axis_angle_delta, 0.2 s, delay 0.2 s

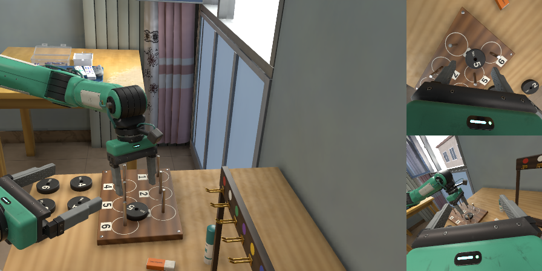R 505 -431 1073, 77 64 -7, 63 -77 -9, 110. L 632 -180 899, 8 -18 -98, -92 -40 0, 80. Camera 565 -993 1452, 24 86 -45, 97 -23 7

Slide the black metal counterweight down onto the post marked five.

right position: 0.0 0.0 0.0; rotation: -0.65 -0.75 0.10 0.1
left position: 0.0 -1.2 -4.5; rotation: 0.02 0.02 -1.00 5.8
